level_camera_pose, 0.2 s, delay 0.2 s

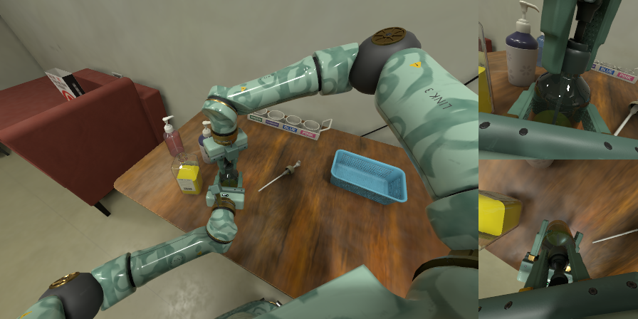R -35 418 345, 1 100 -1, 88 -1 48, 29. L -32 483 363, 8 13 99, 100 2 -9, 62. Base. Head -20 48. Camera 554, 0 74 67, 100 0 0
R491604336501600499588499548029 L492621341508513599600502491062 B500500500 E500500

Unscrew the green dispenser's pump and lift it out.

R491596336500600499588500548024 L492621341508513599600502491102 E501500
